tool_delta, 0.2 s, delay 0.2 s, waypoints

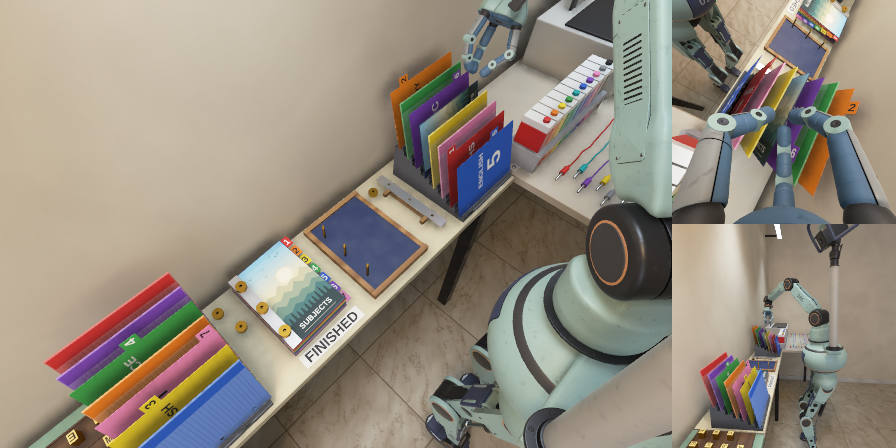R 256 511 735, -41 78 -47, -74 2 68, 17, tips 0 -20 146, 12 7 146, -12 7 146. Base. Camera 803, -5 82 57, 100 6 0

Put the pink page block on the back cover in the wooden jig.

R416481510488507523484t500511496i491495493m509495493 B500500500
